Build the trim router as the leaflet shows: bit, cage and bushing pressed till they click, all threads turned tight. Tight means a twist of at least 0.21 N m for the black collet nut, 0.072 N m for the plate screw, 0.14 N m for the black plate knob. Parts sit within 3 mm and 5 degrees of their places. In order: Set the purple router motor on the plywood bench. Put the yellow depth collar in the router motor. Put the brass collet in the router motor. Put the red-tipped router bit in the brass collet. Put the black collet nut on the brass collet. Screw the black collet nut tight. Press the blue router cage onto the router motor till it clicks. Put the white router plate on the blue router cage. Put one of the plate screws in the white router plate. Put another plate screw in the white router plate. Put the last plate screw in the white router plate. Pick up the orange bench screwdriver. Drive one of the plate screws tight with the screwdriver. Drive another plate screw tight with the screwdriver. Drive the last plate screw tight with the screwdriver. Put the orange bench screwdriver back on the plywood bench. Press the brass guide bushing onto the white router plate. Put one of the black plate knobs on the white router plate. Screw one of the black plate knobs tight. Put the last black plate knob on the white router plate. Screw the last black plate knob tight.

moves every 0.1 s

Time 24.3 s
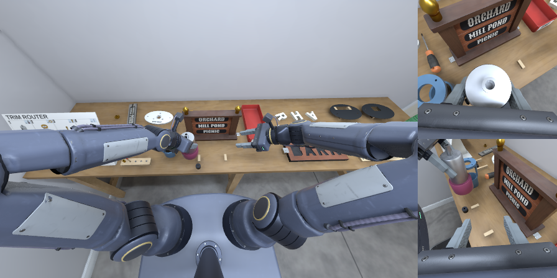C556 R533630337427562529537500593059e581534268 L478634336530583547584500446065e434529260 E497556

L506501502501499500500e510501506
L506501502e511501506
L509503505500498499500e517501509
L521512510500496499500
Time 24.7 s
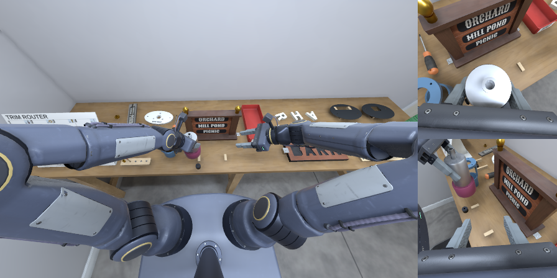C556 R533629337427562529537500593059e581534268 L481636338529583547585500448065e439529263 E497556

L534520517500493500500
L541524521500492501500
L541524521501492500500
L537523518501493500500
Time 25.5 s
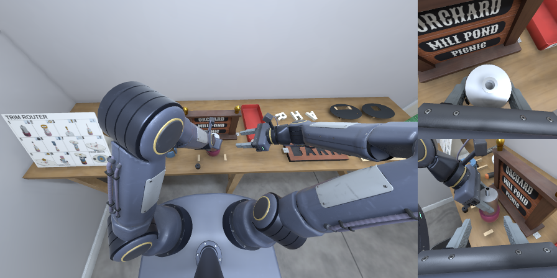C556 R533629337427562529537500593059e581534268 L506657351521583552593500462065e476540286 E497556

hold
L499496498
hold
hold
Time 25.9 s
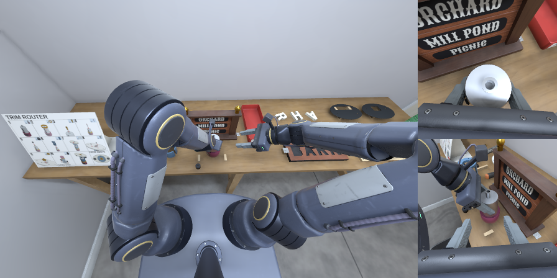C556 R533629337427562529537500593059e581534268 L506658351521583552593500463065e476541288 E497556

hold
L497497499
hold
hold
hold
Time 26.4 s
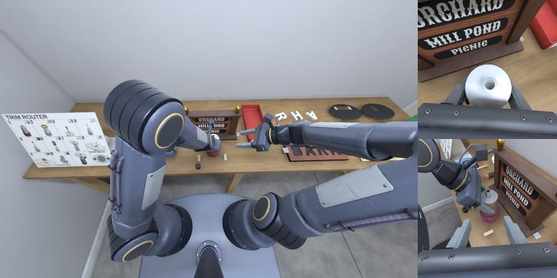C556 R533629337427562529537500593059e581534268 L506658351521583552593500463065e476541288 E497556

L498501498
L498505498
L498504497
hold
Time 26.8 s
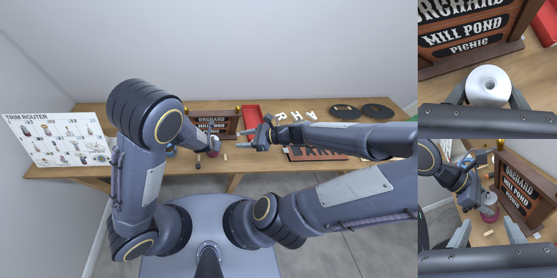C556 R533629337427562529537500593059e581534268 L506661351521583552593500463065e475542290 E497556

hold
hold
L500500499499500500527
hold
hold
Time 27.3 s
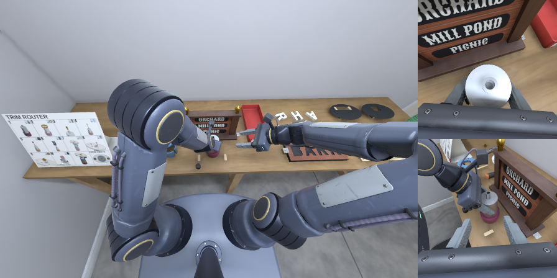C556 R533629337427562529537500593059e581534268 L506661352520583552593500463065e476542291 E497556

hold
hold
hold
hold
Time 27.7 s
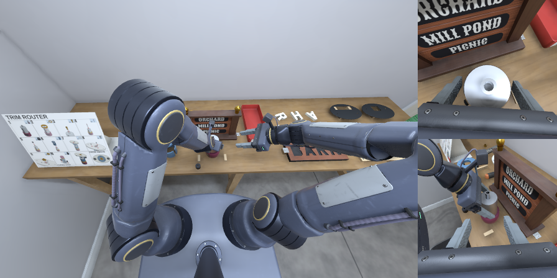C556 R533630337427562529537500593059e581535268 L506661351521583552593500463092e476542291 E497556

hold
L497496496
L496489492
L495481488
L494477485
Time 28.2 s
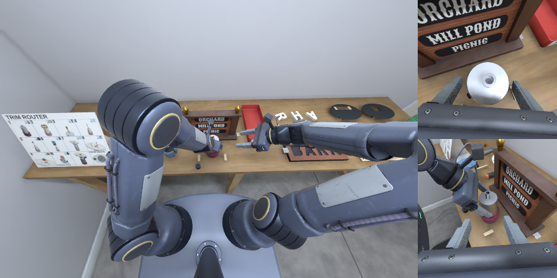C556 R533629337427562529536500593059e581534268 L505657349521583551593500463092e475539285 E497556

L493477485
L494480487
L496486491
hold
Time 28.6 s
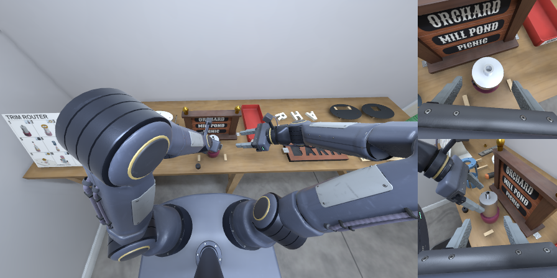C556 R533629337427562529537500593059e581535268 L503649344521583551593500463092e474534274 E497556

hold
L499500499
hold
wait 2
L500499498
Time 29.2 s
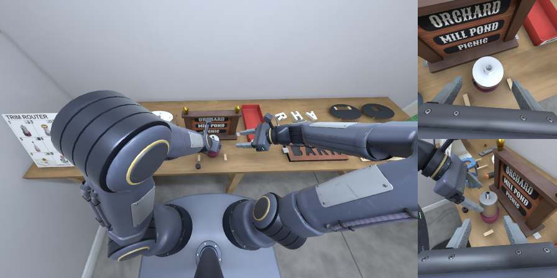C556 R533629337427562529537500593059e581535268 L503648344521583551593500463092e474534273 E497556

hold
hold
hold
L501488503
